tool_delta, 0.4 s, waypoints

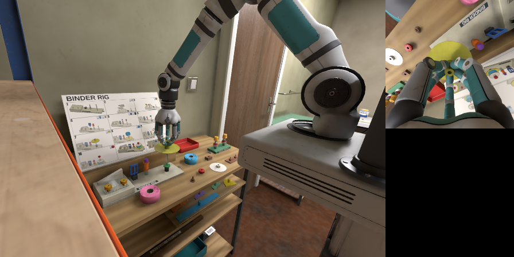R -90 302 711, 0 100 0, -68 0 74, 17, tips 0 -16 146, 15 -5 146, 10 13 146, -10 13 147, -16 -5 146. Base. Camera 458, 2 31 95, 100 -7 0

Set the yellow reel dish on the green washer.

R500499521500500500485t500511495i486505492m490489492r510487491l515505491 B500500500
